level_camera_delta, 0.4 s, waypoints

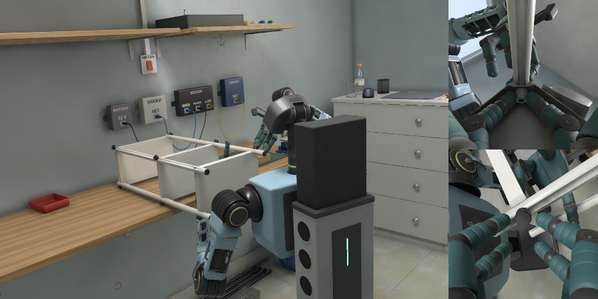R 110 362 1503, -46 75 -47, -26 39 88, 26, tips 18 -21 131, 19 21 131, -19 21 131, -19 -20 131. L 54 386 1495, 72 -68 14, -55 -68 -49, 112, tips 19 92 115, 19 -92 115, -19 -14 131, -19 10 131. Base. Camera 1346, -2 23 97, 100 8 0

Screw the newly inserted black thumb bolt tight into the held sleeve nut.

R488502514566410561499i500499500m500500500r500500500 L500501500501501501500t500500500i500500500m500512496r500488494 B500500500
